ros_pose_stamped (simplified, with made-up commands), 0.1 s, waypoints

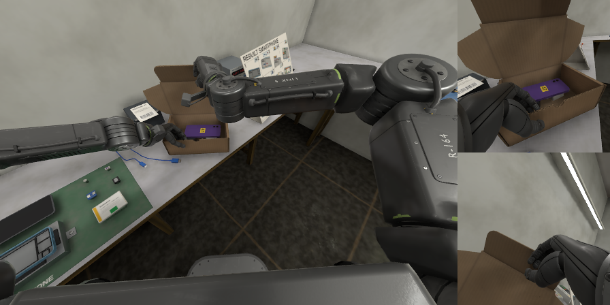R 583 62 258, 66 39 -64, 69 2 72, 9, tips 13 31 103, 18 52 104, 3 53 105, -11 54 102, -23 56 92. L 508 137 71, 1 -54 -84, -100 -2 0, 16, tips 12 -25 104, 18 -53 105, 3 -54 105, -10 -54 102, -23 -56 92. Base. Camera 130 -3 470, 63 -4 -78, -6 -100 0
right_pose: {position: {x: 0.5827, y: 0.0616, z: 0.2578}, orientation: {x: 0.577, y: 0.699, z: 0.398, w: 0.145}}
right_gripper: {position: 0.0085}
right_thumb: {thumb_x: 0.0132, thumb_y: 0.0312, thumb_z: 0.1032}
right_index: {index_x: 0.0179, index_y: 0.0517, index_z: 0.1044}
right_middle: {middle_x: 0.0035, middle_y: 0.0529, middle_z: 0.1049}
right_ring: {ring_x: -0.0105, ring_y: 0.0543, ring_z: 0.1018}
right_little: {little_x: -0.0230, little_y: 0.0562, little_z: 0.0916}
left_pose: {position: {x: 0.5076, y: 0.1373, z: 0.0706}, orientation: {x: 0.685, y: -0.672, z: 0.203, w: 0.196}}
left_gripper: {position: 0.0162}
left_thumb: {thumb_x: 0.0124, thumb_y: -0.0248, thumb_z: 0.1045}
left_index: {index_x: 0.0176, index_y: -0.0534, index_z: 0.1051}
left_middle: {middle_x: 0.0034, middle_y: -0.0537, middle_z: 0.1051}
left_ring: {ring_x: -0.0105, ring_y: -0.0543, ring_z: 0.1019}
left_little: {little_x: -0.0231, little_y: -0.0562, little_z: 0.0921}
base: {forward: 0.0000, left: 0.0000, turn_left: 0.000}

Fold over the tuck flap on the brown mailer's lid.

right_pose: {position: {x: 0.5846, y: 0.0612, z: 0.2567}, orientation: {x: 0.577, y: 0.698, z: 0.398, w: 0.145}}
right_gripper: {position: 0.0156}
right_thumb: {thumb_x: 0.0128, thumb_y: 0.0253, thumb_z: 0.1046}
right_index: {index_x: 0.0179, index_y: 0.0536, index_z: 0.1053}
right_middle: {middle_x: 0.0035, middle_y: 0.0534, middle_z: 0.1056}
right_little: {little_x: -0.0229, little_y: 0.0566, little_z: 0.0916}
left_pose: {position: {x: 0.5077, y: 0.1381, z: 0.0691}, orientation: {x: 0.685, y: -0.671, z: 0.203, w: 0.197}}
left_gripper: {position: 0.0167}
left_thumb: {thumb_x: 0.0126, thumb_y: -0.0246, thumb_z: 0.1044}
left_index: {index_x: 0.0175, index_y: -0.0538, index_z: 0.1051}
left_middle: {middle_x: 0.0034, middle_y: -0.0538, middle_z: 0.1049}
left_ring: {ring_x: -0.0105, ring_y: -0.0542, ring_z: 0.1019}
left_little: {little_x: -0.0235, little_y: -0.0565, little_z: 0.0921}
base: {forward: 0.0001, left: 0.0003, turn_left: 0.000}
